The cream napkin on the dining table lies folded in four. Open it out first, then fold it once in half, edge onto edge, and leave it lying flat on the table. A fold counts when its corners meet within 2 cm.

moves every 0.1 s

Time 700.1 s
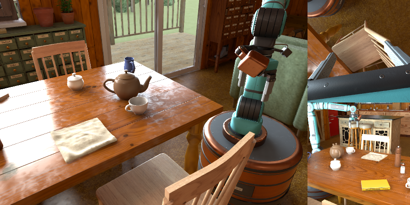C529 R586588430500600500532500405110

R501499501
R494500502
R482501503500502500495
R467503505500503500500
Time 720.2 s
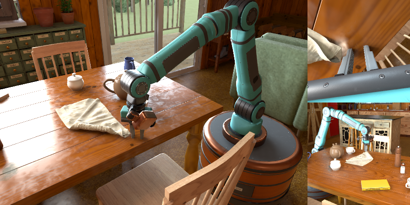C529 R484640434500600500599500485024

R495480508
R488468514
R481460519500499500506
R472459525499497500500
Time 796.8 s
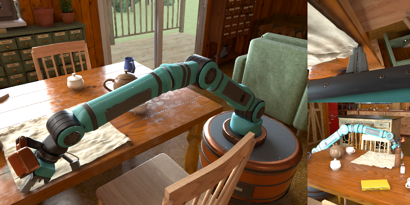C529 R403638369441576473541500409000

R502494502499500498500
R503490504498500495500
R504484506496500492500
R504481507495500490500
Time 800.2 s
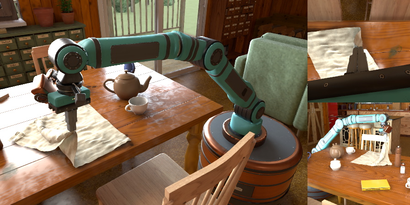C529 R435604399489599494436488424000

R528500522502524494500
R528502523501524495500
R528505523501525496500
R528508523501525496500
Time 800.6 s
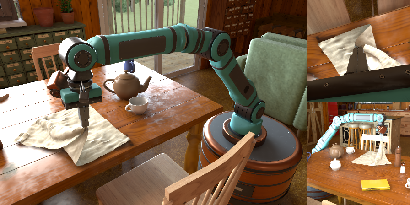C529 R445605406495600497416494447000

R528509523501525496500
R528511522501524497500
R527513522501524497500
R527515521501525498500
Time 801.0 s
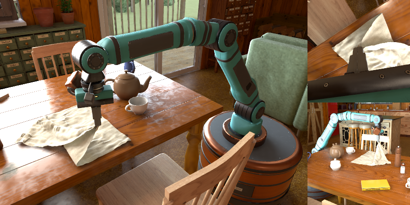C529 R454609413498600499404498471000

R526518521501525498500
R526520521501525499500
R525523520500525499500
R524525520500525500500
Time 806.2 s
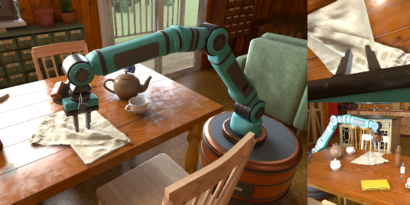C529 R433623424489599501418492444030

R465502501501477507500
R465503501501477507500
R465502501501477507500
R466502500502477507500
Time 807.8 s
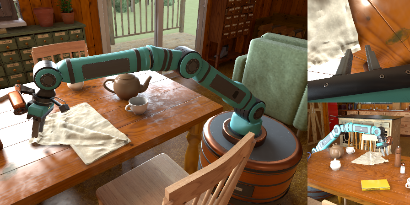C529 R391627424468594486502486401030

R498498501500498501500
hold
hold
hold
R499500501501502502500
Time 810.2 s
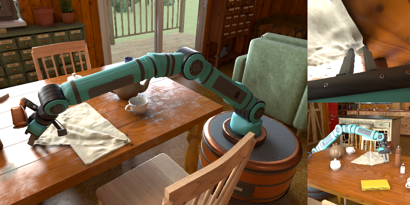C529 R384638426444583508485500401020

hold
hold
R500501501500500500493
hold
hold
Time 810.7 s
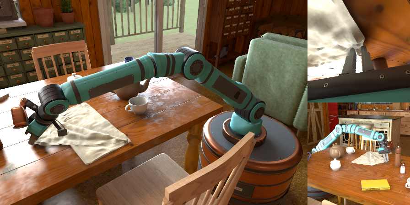C529 R384638426444583508485500401013

hold
R501500502500500499495
R501501502
hold
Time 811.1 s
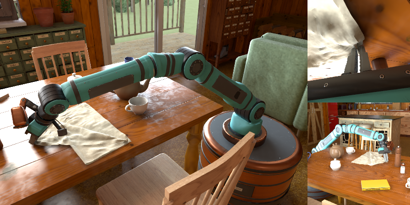C529 R384638426445583508485500401006

hold
R500501501500500500495
hold
R500500501
hold
R500501501
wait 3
R501494503500501498500
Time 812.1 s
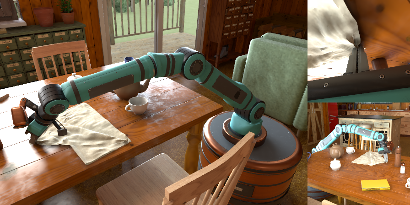C529 R384638426444583508485500401002

R502489506499501497500
R503481509498502495500
R504474511498502495500
R504473510498502494500
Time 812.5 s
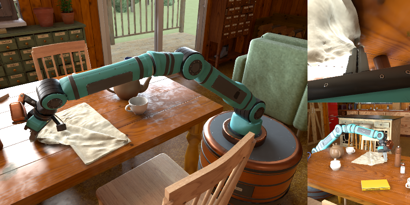C529 R384635428448585508484499401002

R503477509
R502484506499501496500
hold
hold
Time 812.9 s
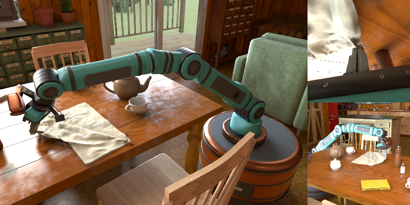C529 R385628430452588508482499402002

hold
hold
R504491508499501499500
R507483515498501497500
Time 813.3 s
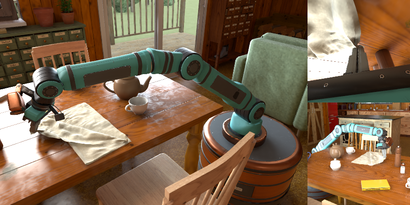C529 R385628431453588508482499402002

R511472526496502495500
R515465534495503492500
R518464542494504489500
R521466547494504487500
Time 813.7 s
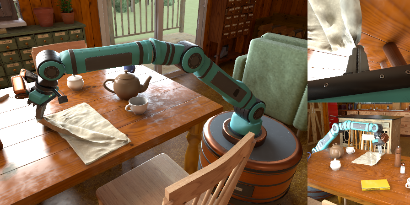C529 R390617442461592504478495403002

R522471552493504484500
R524478555493505481500
R525486558493505480500
R526495559495505480500
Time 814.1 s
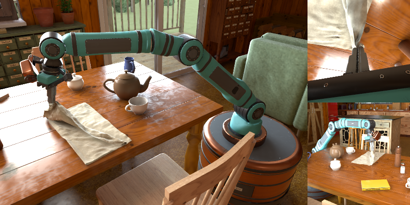C529 R397611459480598498472492404002

R527503560498505482500
R526511560501505485500
R526519557502505488500
R525527554503504491500
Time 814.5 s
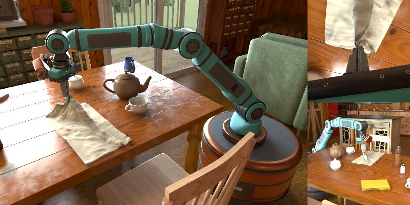C529 R405615477496600498466497406002

R523533549502503494500
R520536543501503497500
R517534535
R514529527
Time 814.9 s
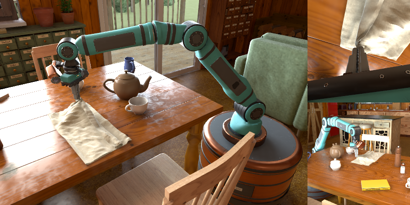C529 R411627491500600499463499407002

R509518517
R505509509
hold
hold
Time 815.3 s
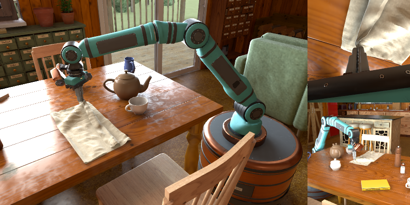C529 R413631494500600500463499407002

hold
hold
hold
hold
R501498498
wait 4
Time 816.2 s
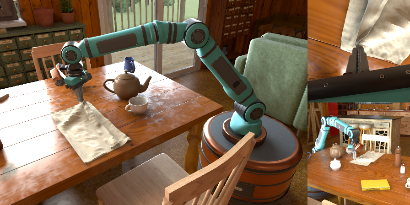C529 R413630494500600500463499407002

R504505505
R506511511
R508515515
R508515516501500499522
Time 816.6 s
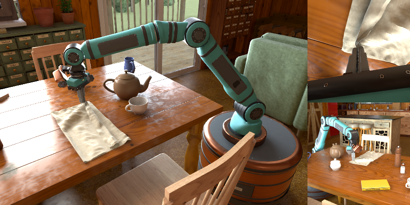C529 R414634497500600500463499407002

R506510511
hold
hold
R502499501
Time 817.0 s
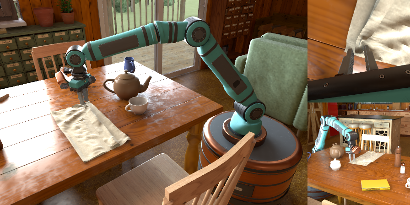C529 R415636499501600500463501407024

hold
R501497500
R501491499
R500483497500500501493
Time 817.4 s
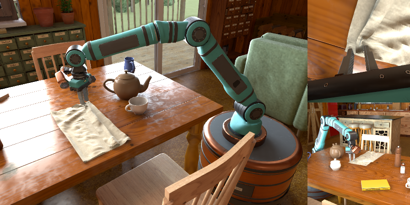C529 R415635499501600500463501407020

R498476490500499501500
R496474483500497500493
R495479477500496500500
R495486477500496500500
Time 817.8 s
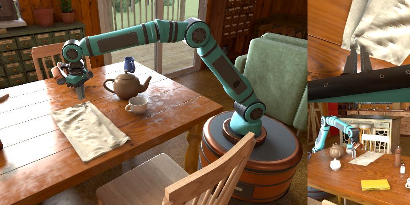C529 R414628494500600500466501406009

R497492483
R499495491
hold
hold
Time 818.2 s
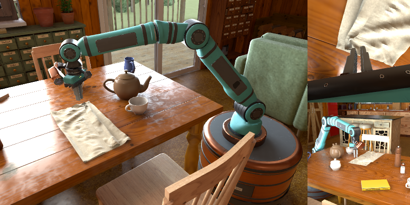C529 R413627491500600500467500405009

hold
R499501500500503500500
R497504501500506500503
R494508502500511500503
R492511503499514500488
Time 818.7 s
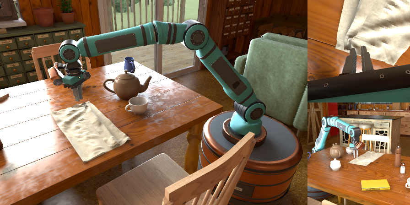C529 R412628491500600500464500407012

R492513504499517500500
R493514504500516500500
R496516504500512500500
R499518505
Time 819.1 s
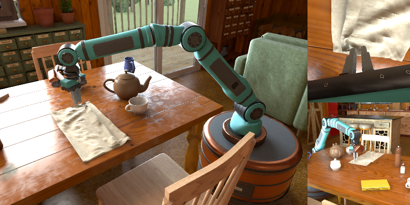C529 R409633492500600500447500415012

R505515508
R511509511
R515503513
R517501514
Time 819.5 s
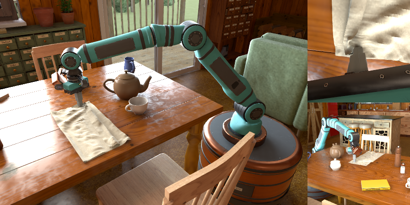C529 R412638495500600500445500416000

R517501514
R516502514
R514503512
R512504510
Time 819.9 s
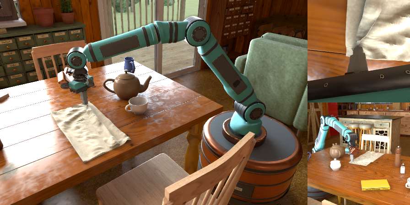C529 R416638499500600500445500416000

R509504507
hold
hold
hold
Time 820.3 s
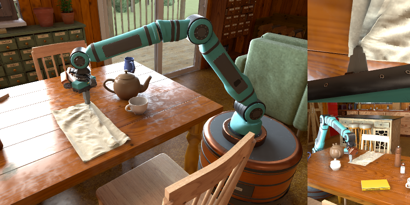C529 R418639501500600500445500416000

hold
R501491499
R501481496500500500510
R503471484
R506467472500501501515
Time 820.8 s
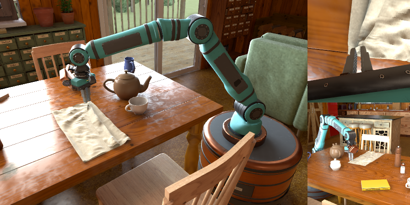C529 R418635500500600499445500416010

R507473466
R506480467501501500500
R505488477
hold
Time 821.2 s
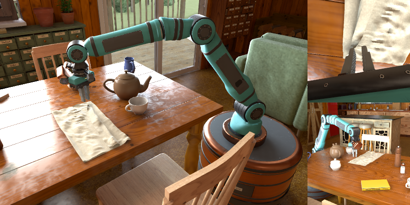C529 R420628489500600500444500417015

hold
hold
hold
hold
R506499492500501500500
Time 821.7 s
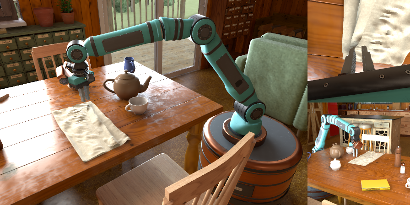C529 R420628489500600500444500417015

R511499482500502500503
R519498470500504500500
R525498461500505501500
R529499454500506501500
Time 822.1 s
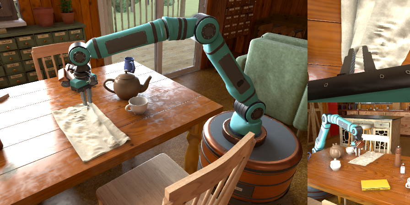C529 R426628479500600500441500419018

R531499450500507500504
R532499448500507500500
R533500448500507500500
R533499448499507500500
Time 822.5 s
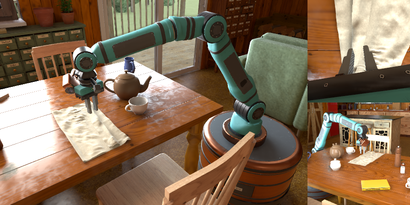C529 R436628463500600501435500424022

R534498448499507500503
R533498448499508500500
R533499448500507500500
R533500448500507500500
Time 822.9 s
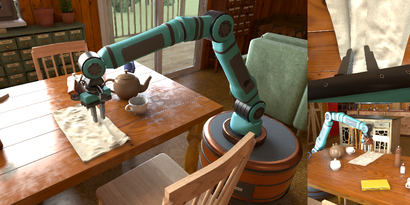C529 R446628446500600500429500430025

R533500449500507500504
R532499450500507500500
R530498452499507500500
R526498459499506500500
